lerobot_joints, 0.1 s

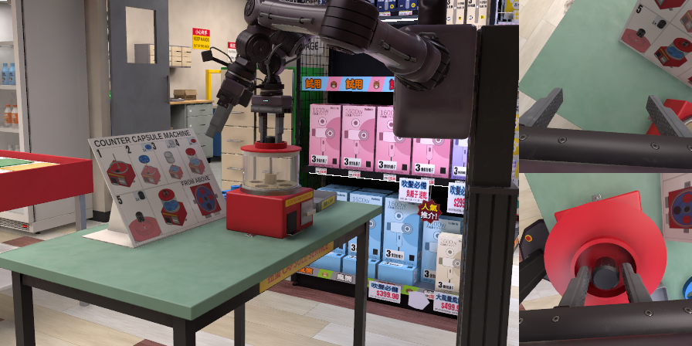R joints 126 3 -120 92 -60 35 -67, 469 24 254, 0 0 -100, 91 -41 0, 43. L joints 118 65 -102 112 -84 -6 -33, 525 321 303, 41 9 -91, 20 -98 0, 110. Torso joints 717. Base. Camera 66 1577 420, 27 -95 -16, -96 -27 1
{"right_j1.pos": 126.4, "right_j2.pos": 3.1, "right_j3.pos": -120.2, "right_j4.pos": 92.3, "right_j5.pos": -60.4, "right_j6.pos": 35.0, "right_j7.pos": -66.9, "right_grip.pos": 39, "left_j1.pos": 117.6, "left_j2.pos": 65.3, "left_j3.pos": -102.1, "left_j4.pos": 111.6, "left_j5.pos": -84.3, "left_j6.pos": -5.9, "left_j7.pos": -33.1, "left_grip.pos": 100, "t1.pos": 717.1, "forward.pos": 0.0, "left.pos": 0.0, "turn_left.pos": 0.0}

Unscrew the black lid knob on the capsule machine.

{"right_j1.pos": 122.7, "right_j2.pos": 4.6, "right_j3.pos": -115.7, "right_j4.pos": 91.1, "right_j5.pos": -66.4, "right_j6.pos": 31.9, "right_j7.pos": -42.8, "right_grip.pos": 39, "left_j1.pos": 117.6, "left_j2.pos": 65.3, "left_j3.pos": -102.1, "left_j4.pos": 111.7, "left_j5.pos": -84.3, "left_j6.pos": -5.9, "left_j7.pos": -33.1, "left_grip.pos": 100, "t1.pos": 717.1, "forward.pos": 0.0, "left.pos": 0.1, "turn_left.pos": 0.0}
